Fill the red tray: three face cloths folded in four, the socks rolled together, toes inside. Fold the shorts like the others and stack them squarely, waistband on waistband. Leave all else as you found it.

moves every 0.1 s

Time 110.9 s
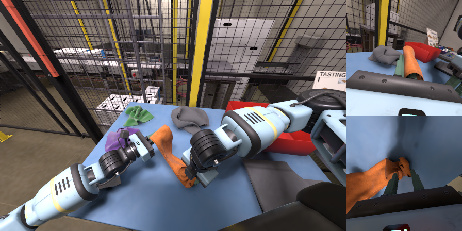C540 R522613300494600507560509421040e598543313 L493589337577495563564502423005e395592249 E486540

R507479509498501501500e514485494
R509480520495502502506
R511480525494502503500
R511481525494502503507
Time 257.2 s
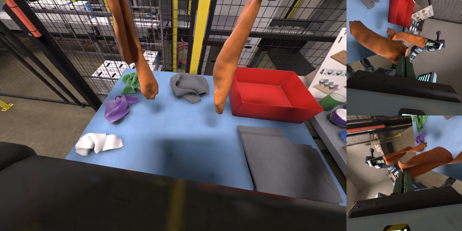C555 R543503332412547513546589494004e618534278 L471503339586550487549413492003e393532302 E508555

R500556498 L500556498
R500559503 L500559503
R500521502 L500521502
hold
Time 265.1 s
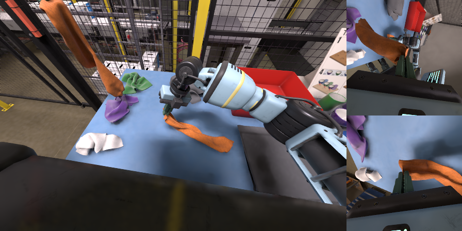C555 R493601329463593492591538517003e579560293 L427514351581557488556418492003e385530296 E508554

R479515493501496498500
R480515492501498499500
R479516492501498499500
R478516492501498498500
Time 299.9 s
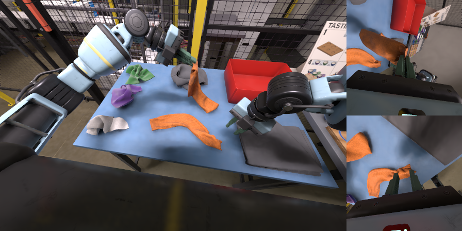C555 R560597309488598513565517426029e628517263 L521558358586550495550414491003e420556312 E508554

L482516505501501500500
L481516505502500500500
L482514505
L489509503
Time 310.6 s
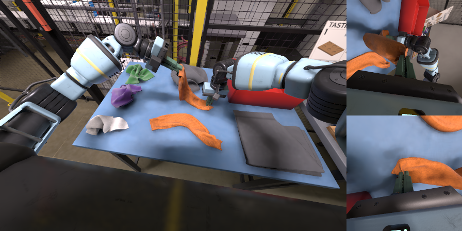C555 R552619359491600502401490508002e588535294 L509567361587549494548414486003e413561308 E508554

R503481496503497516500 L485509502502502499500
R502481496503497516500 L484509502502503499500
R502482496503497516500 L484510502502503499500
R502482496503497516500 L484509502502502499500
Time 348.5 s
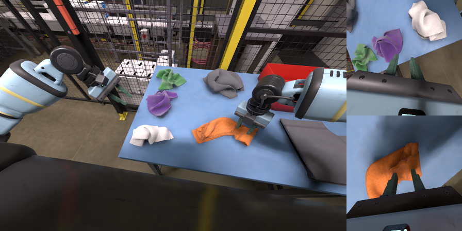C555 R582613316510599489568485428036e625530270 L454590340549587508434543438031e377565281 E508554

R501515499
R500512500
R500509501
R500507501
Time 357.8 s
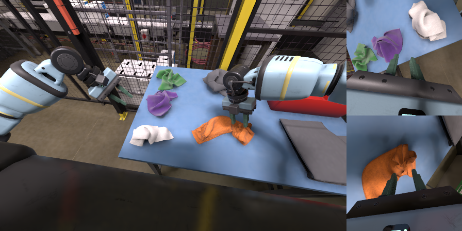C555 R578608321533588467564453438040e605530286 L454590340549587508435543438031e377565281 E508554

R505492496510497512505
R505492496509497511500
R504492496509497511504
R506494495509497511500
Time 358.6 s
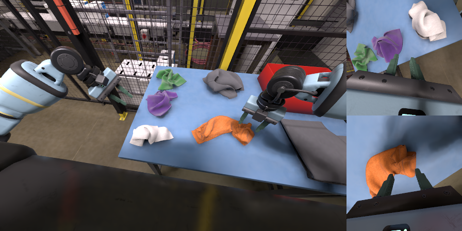C555 R583604316502600496578496437057e630528264 L454590340549587508435543438031e377565281 E508554

R508498493509498510504
R509499492509498510500e520505467
R509499492509498510504e518504466
R509499492509498511500
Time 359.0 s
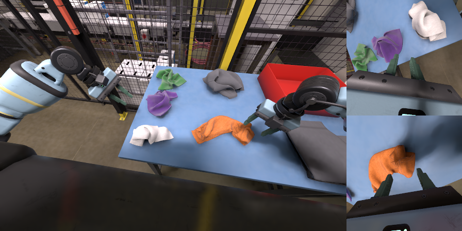C555 R587603312487599510579517441065e639530249 L454590340549587508435543438031e377565282 E508554

R508499493508498510500
R505500495504499506500
hold
R499500501500500500500
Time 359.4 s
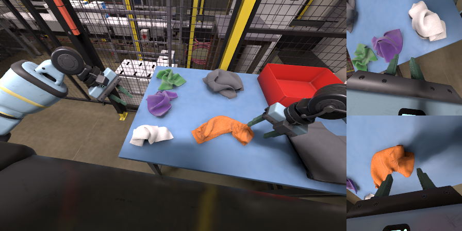C555 R589603311479597515578526443065e643533240 L454590340549587508434543438031e377565282 E508554

hold
R499501501500501500484
R495503505500503500500
R489506511501504501474
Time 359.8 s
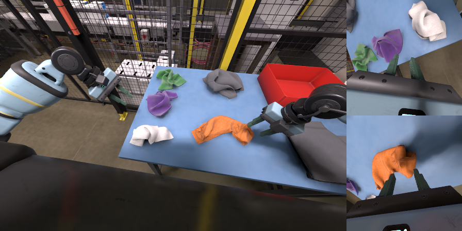C555 R587604312479597516576526441042e642533242 L454590340549587508434543438031e377565282 E508554

R487508514501505502500
R487508514501506501483
R487508514502506501500
R486508514501506502480
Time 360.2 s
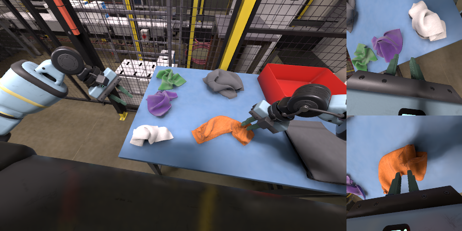C555 R581608319479596520570529435011e639534249 L454590340549587508434543438031e377565282 E508554

R487508514501506502500
R488508513501505501500
R492510507501503500500
R498512502
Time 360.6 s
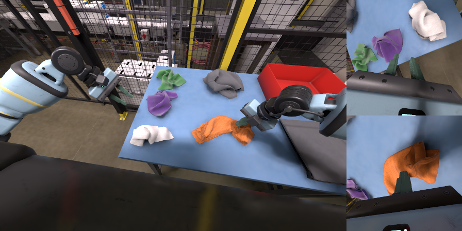C555 R577612323479595522566530431000e636535255 L454590340549587508434543438031e377565281 E508554

R500513500
R500513500e498502504
R500514500
R501513499
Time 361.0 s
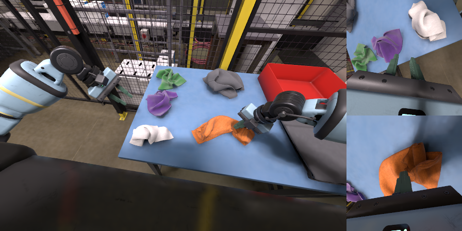C555 R577617323479595522566530431000e636536256 L454589340549587508434543438031e377565281 E508554

R505508495
R509503491
R511500488
R510500487
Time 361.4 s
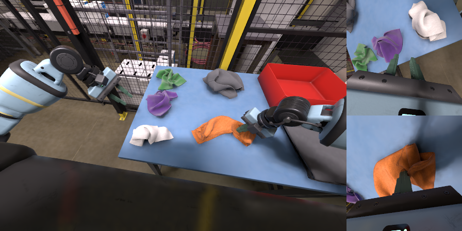C555 R581619319479595522566531431000e638537252 L454589340549587508434543438031e377565282 E508554

R510500488
R511500489
R511500489
R511500489
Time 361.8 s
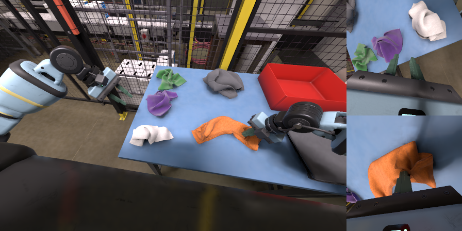C555 R585619313479595522566531431000e641538246 L454589340549587508434543438031e377565281 E508554

R510500489
R510500489
R511500488
R510499489
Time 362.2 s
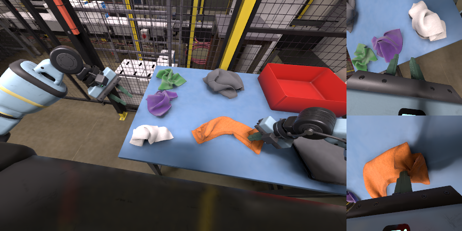C555 R590618308479595522566531431000e643538239 L454589340549587508434543438031e377565281 E508554

R506499494
hold
hold
hold
hold
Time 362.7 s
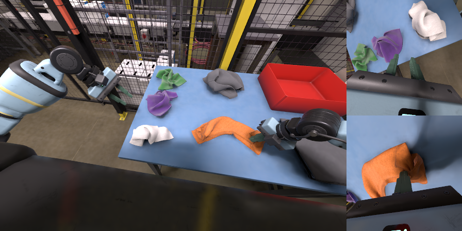C555 R591618307479595522566530431000e644538236 L454589340549587508434543438031e377565281 E508554

R501501499502500502500
R501501499505500504500
R501501498505500505500
R501501499504500505500
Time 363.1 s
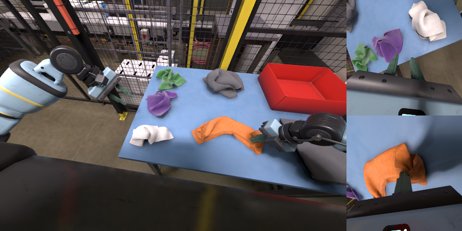C555 R591619307474593527564537433000e645539232 L454589340549587508434543438031e377565282 E508554

R499501502503500503500
R497501504
R496500505
R496500505
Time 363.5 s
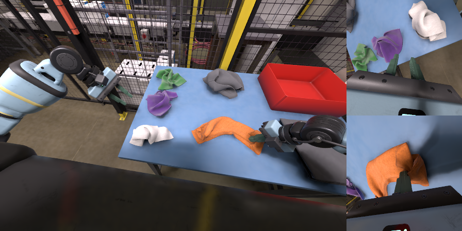C555 R590619308472591529563541434000e645540232 L454589340549587508434543438031e377565281 E508554

R496500504
R496500504e498495508
R498498502e499495504
R499495501
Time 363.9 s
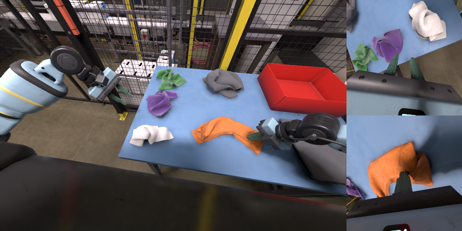C555 R589619310472591529563541434000e644539235 L454590340549587508435543438031e377565281 E508554

R500494500
R500493500
R500494500
R500494500
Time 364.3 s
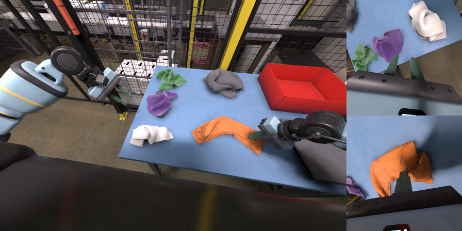C555 R589616310472591529563541434000e645538234 L454590340549587508434543438031e377565282 E508554

R502491498
R505489495
R506488494
R505488494500500500521
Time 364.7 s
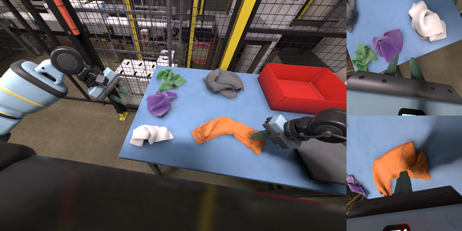C555 R591612308472591529563541434000e645538230 L454590340549587508434543438031e377565282 E508554

R508489491499498499500
R512491487498496499534
R513491486498495499500
R512491487499496498500
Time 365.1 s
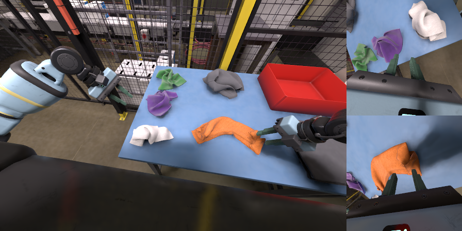C555 R595607303472592526567539436040e646537223 L454590340549587508434543438031e377565282 E508554

R507495492499498499500
R502499497499499500500
hold
hold
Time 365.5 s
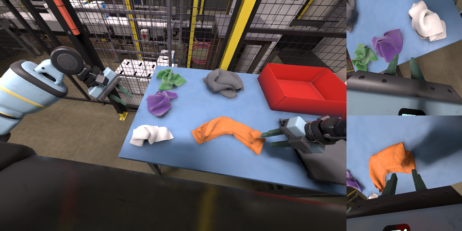C555 R597606301472593525569537438040e647538221 L454590340549587508434543438031e377565281 E508554

R501506501499498499500
R502512501499497498503
R502515502498497498500
R502514502498496497500
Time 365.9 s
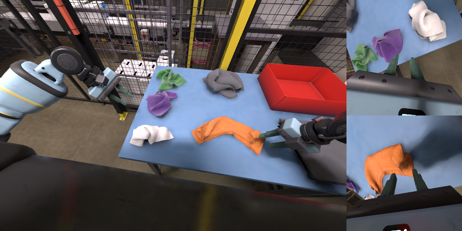C555 R598610302473594522572535439043e646538223 L454590340549587508434543438031e377565282 E508554

R502514502498496497500
R501514502498497498500
R501512501498498497500
R500511500498499496500
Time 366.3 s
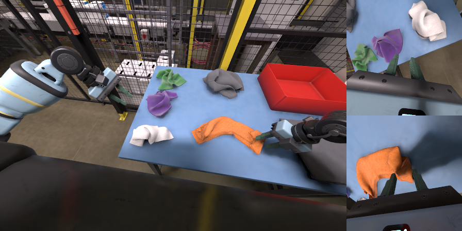C555 R598616302476596518576530442043e646539228 L454590340549587508434543438031e377565282 E508554

R500511500497500496500
R500511501497500497492
R499507501500500500500e499498505
R497502502502500502488
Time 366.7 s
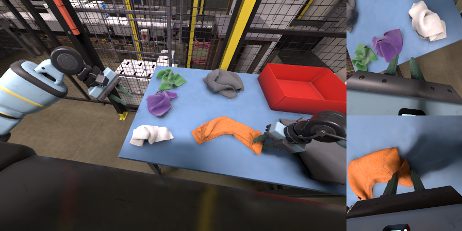C555 R598620303480597515577525441035e645538232 L454590340549587508434543438031e377565281 E508554

R496500503503500503500
R496501502503500504490
R497500502503500505490
R498500503504500505492
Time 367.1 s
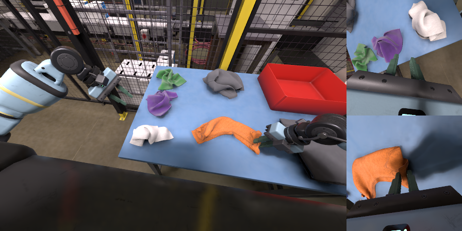C555 R596620304474595519575532443017e645539231 L454590340549587508434543438031e377565282 E508554

R497500503504500505500
R497501502504500506497
R498501501503500504500
R500501500502500502500
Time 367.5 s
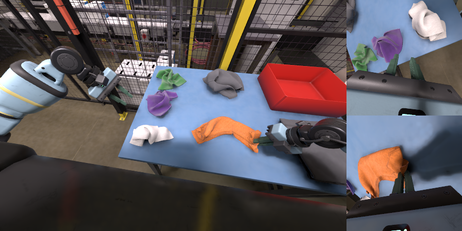C555 R595620305467591525573541445006e646540228 L454590340549587508434543438031e377565282 E508554

R500501500502500502500
R500501500501500502500
R500500500500500501490
hold
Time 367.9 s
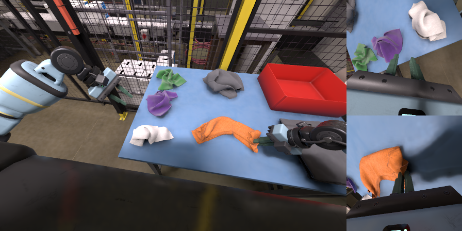C555 R595621305465590526572544446005e646540227 L454590340549587508434543438031e377565282 E508554

hold
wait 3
R499497501497500496500
R498494501494500492500
R498492502493500490500
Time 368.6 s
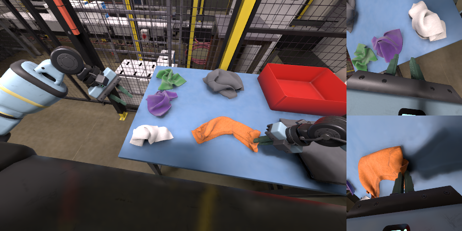C555 R595619305470593522574537444005e645539230 L454590340549587508434543438031e377565282 E508554

R499492501493500490500
R499492501493500490500
R498492501492500490500
R497492502492500490500
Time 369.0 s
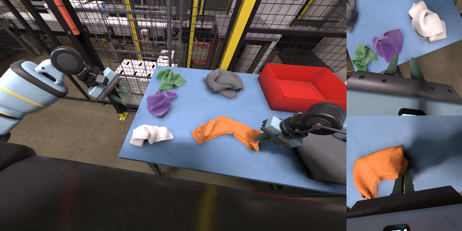C555 R594616305485598511578519441005e643537239 L454590340549587508434543438031e377565282 E508554

R496493503492500489500
R496494503491500489500e487488531
R497493503491500489500
R496493503492500489500
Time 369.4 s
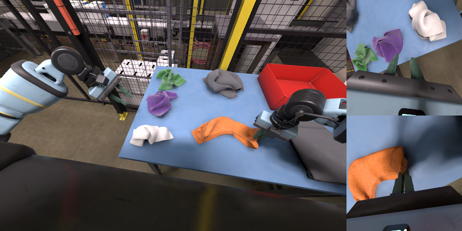C555 R593613307501600499580498440005e638532251 L454590340549587508434543438031e377565282 E508554

R496494502492500489500
R496493503492500489500
R497494503492500490500
R498496502495500494500
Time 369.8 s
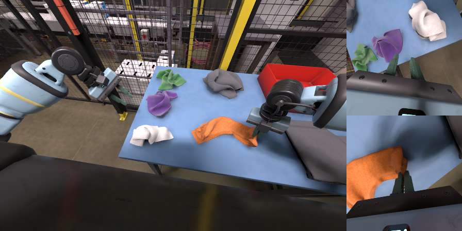C555 R591610308517598487578478441004e631530262 L454590340549587508434543438031e377565282 E508554

hold
hold
R500500500500500500500
hold
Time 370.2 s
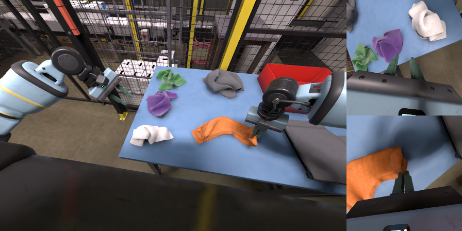C555 R591610308519597485577476441004e630529264 L454590340549587508434543438031e377565282 E508554

R499500500499500499500
R498500501496500495500
R497500502493500491500
R496499503492500489500
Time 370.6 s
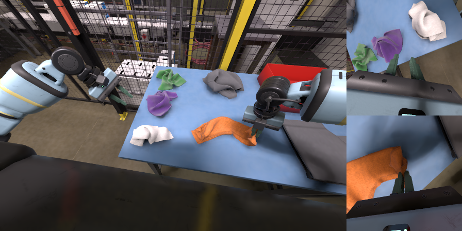C555 R590610309526595480575468443004e626529269 L454590340549587508434543438031e377565282 E508554

R496498503492500489500
R497498502492500489500
R497499502491500489500e475498522
R497499503491500489500
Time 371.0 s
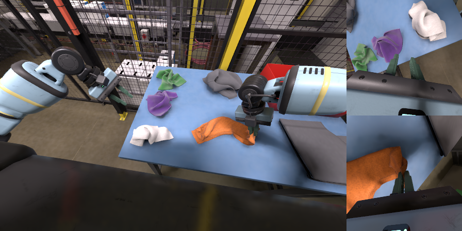C555 R589609310541586468568448448004e616528278 L454590340549587508434543438031e377565282 E508554

R496498504492500489500
R496500503492499488500
R495501503491499488500
R494502504491500488500
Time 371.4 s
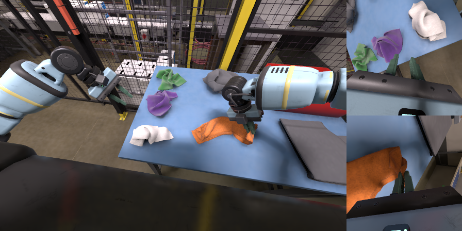C555 R587608311555572458558431456004e604531287 L454590340549587508434543438031e377565282 E508554

R495501505491500488500
R495501504490500488500
R495501503491500488500
R497501502
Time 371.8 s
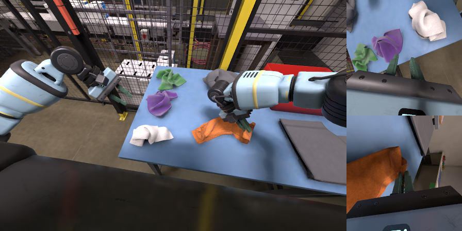C555 R584609313566555449544416467004e591537293 L454590340549587508434543438031e377565282 E508554

R499500501499499498500
hold
hold
R498505501
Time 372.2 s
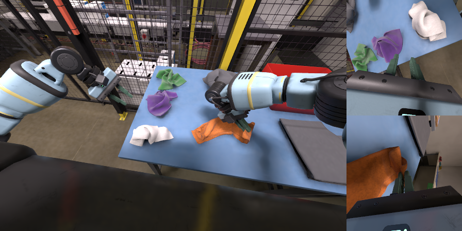C555 R584609313568553449542415468004e590537293 L454590340549587508434543438031e377565282 E508554

R497509502
R496509503
R495506504501500501500
R494505504502500502500
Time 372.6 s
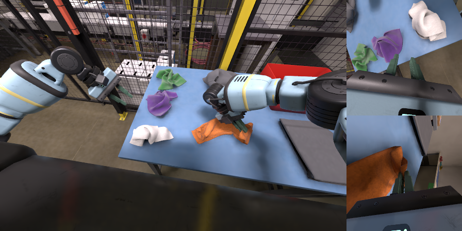C555 R582612314567554449543416468004e588540294 L454590340549587508434543438031e377565281 E508554

R494506504502500503500
R495506504502500503500
R496505503502500503500
R497505503502500503500
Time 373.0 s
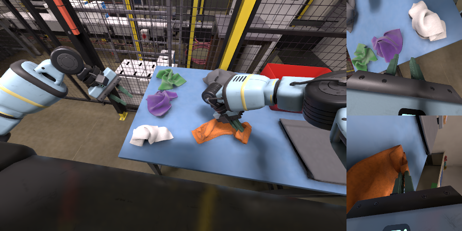C555 R580614316565558451546419465004e587541294 L454590340549587508434543438031e377565281 E508554

R497505502503500503500
R498503501502500502500
hold
hold
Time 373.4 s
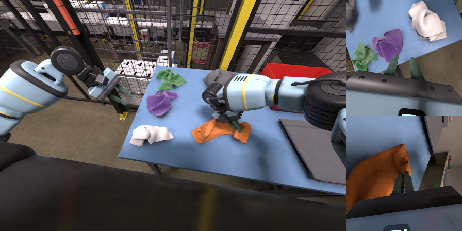C555 R579616317563561453549421463004e588541294 L454590340549587508434543438031e377565282 E508554

R498501502502500503510
R496501503505500507516
R496500503506500508500
R496501504506501507509
